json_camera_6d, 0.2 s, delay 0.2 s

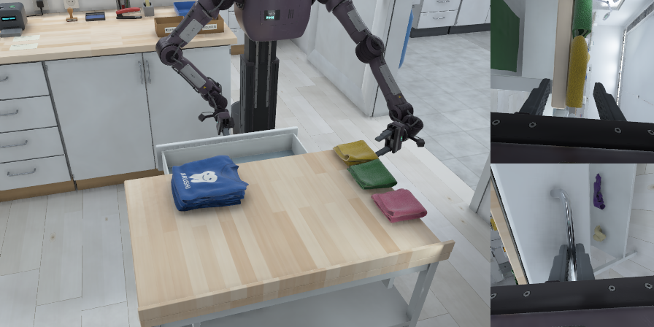R -71 -86 1910, 24 88 -40, -15 44 88, 10. L 497 -62 1699, -79 40 -47, -7 -81 -58, 60. Base. Camera 1713, 2 -82 -56
{"right": {"position": [-0.071, -0.086, 1.910], "rotation": [-0.960, 0.147, -0.238, -0.151, 0.443, 0.884], "gripper": 0.010}, "left": {"position": [0.497, -0.062, 1.699], "rotation": [0.613, 0.426, -0.665, -0.066, -0.811, -0.581], "gripper": 0.060}, "base": [0.000, 0.000, 0.000]}

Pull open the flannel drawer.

{"right": {"position": [-0.071, -0.086, 1.910], "rotation": [-0.960, 0.147, -0.238, -0.151, 0.442, 0.884], "gripper": 0.030}, "left": {"position": [0.495, -0.062, 1.697], "rotation": [0.613, 0.426, -0.665, -0.066, -0.812, -0.580], "gripper": 0.060}, "base": [0.000, 0.000, 0.000]}
